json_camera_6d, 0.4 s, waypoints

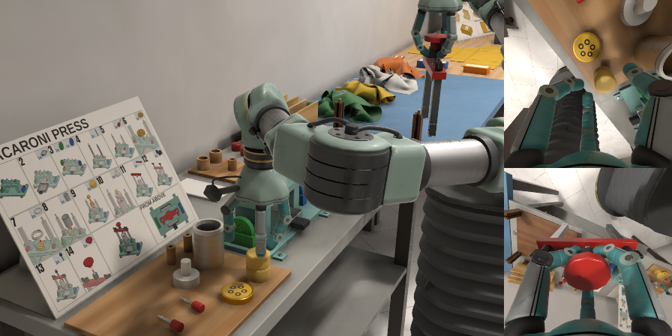R 417 -265 1439, 0 93 36, -60 29 -75, 20, tips 0 -19 146, 16 8 145, -16 8 145. L 16 131 1088, 0 93 37, -85 -20 49, 48, tips 0 65 147, 13 -8 147, -13 -8 146. Base. Camera 620, 0 -93 -37
{"right": {"position": [0.417, -0.265, 1.439], "rotation": [0.802, 0.216, -0.557, -0.597, 0.292, -0.747], "gripper": 0.020, "thumb": [0.000, -0.019, 0.146], "index": [0.016, 0.008, 0.145], "middle": [-0.016, 0.008, 0.145]}, "left": {"position": [0.016, 0.131, 1.088], "rotation": [-0.533, 0.312, -0.787, -0.846, -0.199, 0.494], "gripper": 0.048, "thumb": [0.000, 0.065, 0.147], "index": [0.013, -0.008, 0.147], "middle": [-0.013, -0.008, 0.146]}, "base": [0.000, 0.000, 0.000]}

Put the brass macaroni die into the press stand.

{"right": {"position": [0.417, -0.267, 1.437], "rotation": [0.802, 0.217, -0.557, -0.597, 0.292, -0.747], "gripper": 0.035, "thumb": [0.001, 0.019, 0.119], "index": [-0.023, -0.019, 0.103], "middle": [0.020, -0.017, 0.110]}, "left": {"position": [0.000, 0.187, 1.066], "rotation": [-0.503, 0.319, -0.803, -0.864, -0.187, 0.467], "gripper": 0.048, "thumb": [0.000, 0.065, 0.147], "index": [0.013, -0.008, 0.147], "middle": [-0.013, -0.008, 0.146]}, "base": [0.000, 0.000, 0.000]}
